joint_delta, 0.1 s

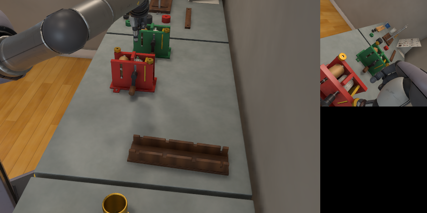R joints 148 53 42 105 -45 -51 -24, 482 -131 1038, 0 0 -100, 57 82 0, 24, tips 12 14 104, 13 64 106, 6 37 62, -8 34 55. Torso joints 704. Base. Camera 33 -970 1515, 43 64 -64, 85 -53 4

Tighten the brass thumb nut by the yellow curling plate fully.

R508503504503501490507501t500500500i500500500m500500500r500500499 B500500500
